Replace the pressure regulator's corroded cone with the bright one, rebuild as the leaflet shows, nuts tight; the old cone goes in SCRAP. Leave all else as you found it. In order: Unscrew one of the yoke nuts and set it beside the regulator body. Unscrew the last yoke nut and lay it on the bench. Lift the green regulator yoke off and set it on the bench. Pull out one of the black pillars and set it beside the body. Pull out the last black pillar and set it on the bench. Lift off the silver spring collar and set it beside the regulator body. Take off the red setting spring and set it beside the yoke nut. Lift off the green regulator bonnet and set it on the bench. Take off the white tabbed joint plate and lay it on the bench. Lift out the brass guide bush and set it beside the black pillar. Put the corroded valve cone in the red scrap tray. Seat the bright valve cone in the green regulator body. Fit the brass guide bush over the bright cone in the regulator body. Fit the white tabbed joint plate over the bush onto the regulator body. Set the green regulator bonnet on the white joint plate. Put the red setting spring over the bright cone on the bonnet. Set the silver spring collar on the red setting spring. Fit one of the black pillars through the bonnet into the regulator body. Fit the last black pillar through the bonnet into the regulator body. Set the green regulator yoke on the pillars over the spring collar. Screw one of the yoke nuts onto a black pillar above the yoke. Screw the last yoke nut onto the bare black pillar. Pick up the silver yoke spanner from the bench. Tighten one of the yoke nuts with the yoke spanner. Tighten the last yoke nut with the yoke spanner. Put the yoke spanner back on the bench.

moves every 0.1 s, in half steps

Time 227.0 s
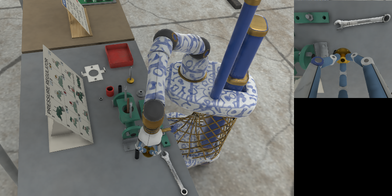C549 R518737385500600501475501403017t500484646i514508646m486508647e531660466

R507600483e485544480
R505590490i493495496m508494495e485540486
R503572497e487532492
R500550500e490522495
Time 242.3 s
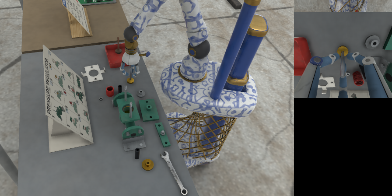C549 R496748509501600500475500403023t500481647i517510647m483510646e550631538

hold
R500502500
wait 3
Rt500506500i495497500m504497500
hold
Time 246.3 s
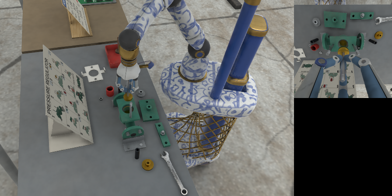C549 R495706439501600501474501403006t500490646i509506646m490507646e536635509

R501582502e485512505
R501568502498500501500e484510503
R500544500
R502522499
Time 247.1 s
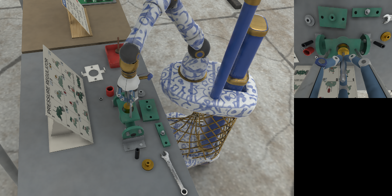C549 R495719439500600500474500403006t500490646i509506646m490507646e532637510

hold
R500500500
R499504503
R499508503
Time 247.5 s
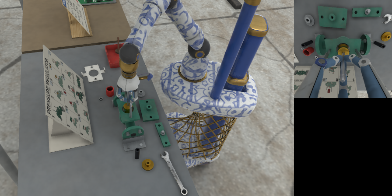C549 R495720440500600500474500403006t500490646i509506646m490507646e532637510

R499510503
R500510500
R500510500
R500508500
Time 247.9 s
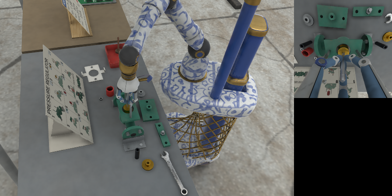C549 R495723440500600500474500403006t500490646i509506646m490507646e531638510

R503508501
R502508499
R500508500
R500508500
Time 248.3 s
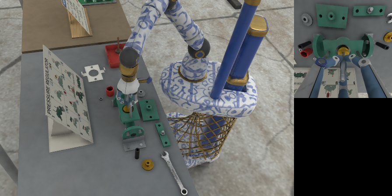C549 R495725440500600500474500403006t500490646i509506646m490507646e531639510

hold
hold
R501504502
R501512502
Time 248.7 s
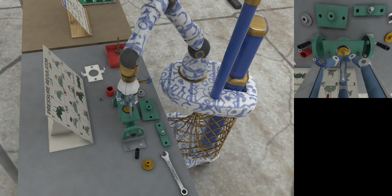C549 R495726440500600500474500403006t500490646i509506646m490507646e530639509

R500522500
R500526500
R500522500
R500512500
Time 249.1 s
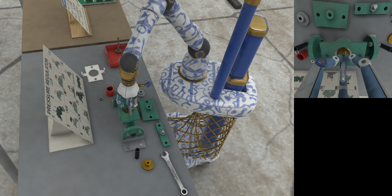C549 R495731440500600500474500403006t500490646i509506646m490507646e529640509

R500504500
hold
hold
Rt500505498i494498498m507497497
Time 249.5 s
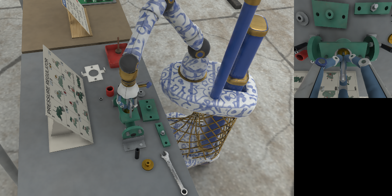C549 R495732440500600500474500403006t500490646i509506646m490507646e528640509

R501496502t500502499i498499499m502499499
R501486502t500499500i501500500m499500500
R502474499t500498500m499500500
R502448499t500498500i501501500m499501500
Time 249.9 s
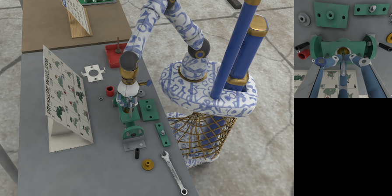C549 R495728440500600500474500403009t500489646i510507647m489508647e530639509

R500424500t500498500i502501500m498501500
R501406496t500494500i505503500m495502500e523484505
R506400485t500489500i510505500m491505500e520488497
R515408461t500490500m492504500e511494477
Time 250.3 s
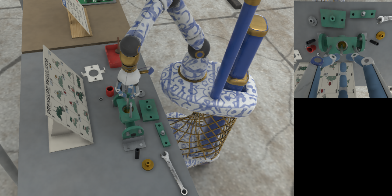C549 R496708438500600499474499403024t500480646i516510647m483511647e535636510

R529426436t500493500e502504455
R537452414e492516437
R541476402e488526426
R544500399e488532420
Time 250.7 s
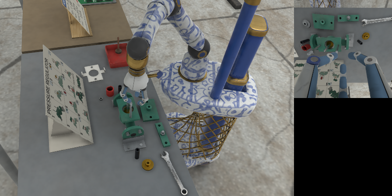C549 R504699419500600500474500403033t500476646i520512647m479513647e534639497

R544518399i501500500
R542536404498500501500
R538552412
R535568421
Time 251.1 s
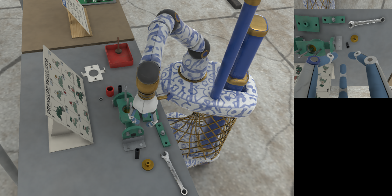C549 R512708399500600501474501403033t500476646i521512647m479513647e533647480

R531580429
R524590439
R520596451
R515602463e485546469
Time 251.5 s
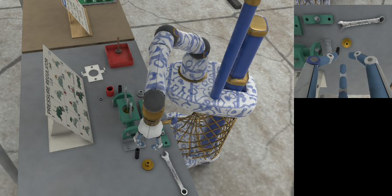C549 R518727387500600501474501403033t500476646i521512647m479513647e532657468

R512604473497500499500
R507600483
R503588491
R501562496
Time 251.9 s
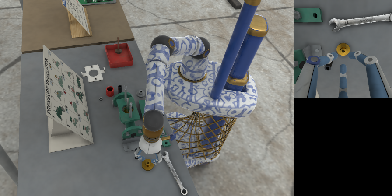C549 R519748384500600501474501403033t500476646i521512647m479513647e529666463

R502536499
R501516502
hold
R500500500
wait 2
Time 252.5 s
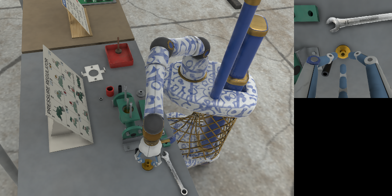C549 R519751384500600500474500403033t500476646i521512647m479513647e529667462

hold
R500506500
R500516500
R500528500
R502534499
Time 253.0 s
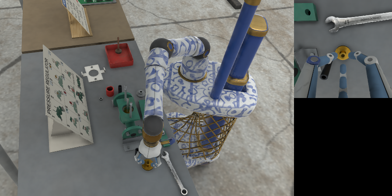C549 R519754384500600500474500403033t500476646i521512647m479513647e528669462

R502528499
R500518500
R500508500
R500502500
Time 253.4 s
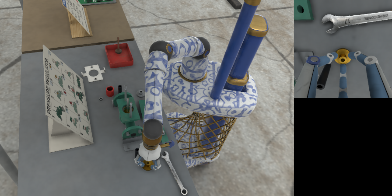C549 R519759383500600500475500403033t500476646i521512647m479513647e528671461

hold
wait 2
Rt500505500i495497500m505497500
hold
Rt500505500i495497499m505497499
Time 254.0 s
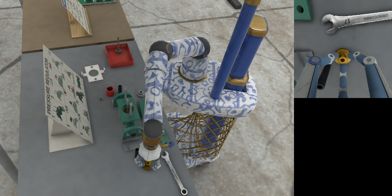C549 R519759383500600500474500403026t500479647i518510647m482511647e528671461

Rt500505500i495497499m505496499
Rt500505500i495497500m505497500
Rt500505500m500499500
Rt500501499i499500499m502499499
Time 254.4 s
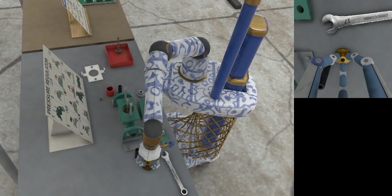C549 R519759383500600500474500403018t500483647i514508647m485509648e528671461

Rt500504497i495497496m506496496
Rt500506497i493496496m509494496
Rt500505498i495497497m507496497
R500492500
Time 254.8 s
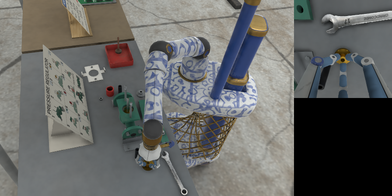C549 R519759383500600500474500403017t500483646i514508646m486509647e528671461

R500482500
R499460503
R499434504e503474516
R497410509e505464522
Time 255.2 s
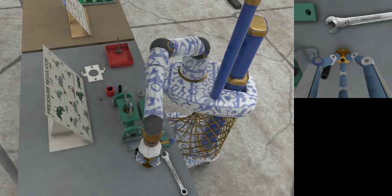C549 R519751384500600500474500403017t500483646i514508646m486509647e528667462

R493396517i494496497m507495496e510456524
R489392525t500506497i493495497m508494496e510454530
R486394534e509454535
R481398544t500507497e508452544
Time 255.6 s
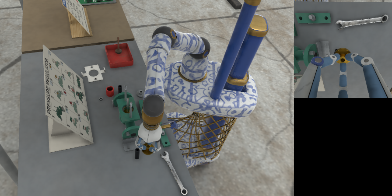C549 R517729389500600500474500403017t500483646i514508646m486508647e530657469

R478404554501500502500e506452551
R473414566
R468424576
R463436584502500499500
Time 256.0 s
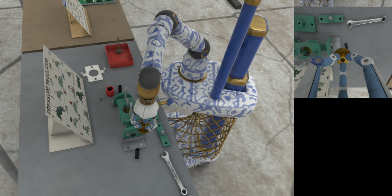C549 R511710402499600499474499403017t500483646i514508646m486508647e532647482

R462446588
R460460595
R457472601
R456486601
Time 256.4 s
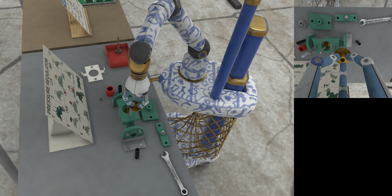C549 R503701422500600499474499403017t500483646i514508646m486508647e534638498

R456500597e510480568
R465520579
R477540552
R489546525
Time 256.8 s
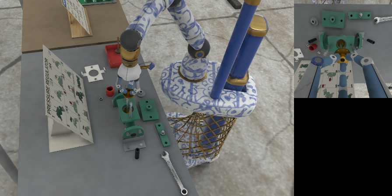C549 R495705439500600499475499403017t500483646i514508646m486508647e536635510

R496538508
R501524502
hold
hold
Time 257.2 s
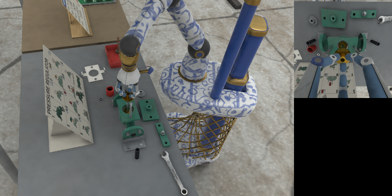C549 R495711440500600499474499403017t500483646i514508646m486508647e535636510

R500498500
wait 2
R500500500
R499502498
R499504498
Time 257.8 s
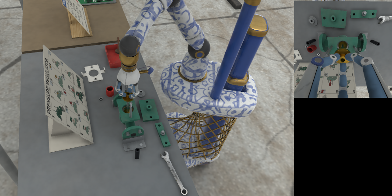C549 R495711439500600499474499403017t500483646i514508646m486508647e535636510

R500506500
R501506502
R500508500
R500508500
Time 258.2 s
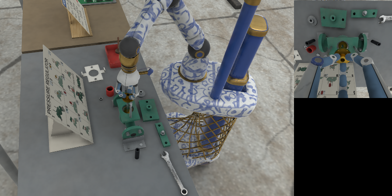C549 R495713439500600499474499403017t500483646i514508646m486508647e534636510

R500508500
R500504500
R500502500
hold
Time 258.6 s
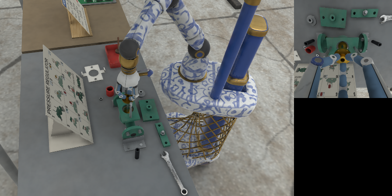C549 R495714439500600499474499403017t500483646i514508646m486508647e534636510

hold
hold
R500504500
R500514500
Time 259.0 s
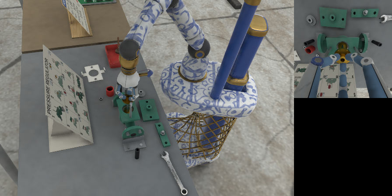C549 R495715439500600499474499403017t500483646i514508646m486508647e534636510

R500532500
R501546502
R503552501i494494496m507494496
R502550499e480516498
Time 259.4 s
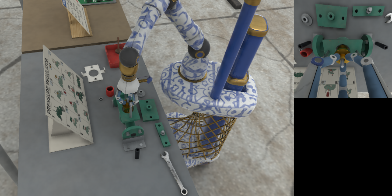C549 R495725439500600500474500403017t500483646i514507646m486508647e531638509

R500538500
R500522500
R500508500
hold
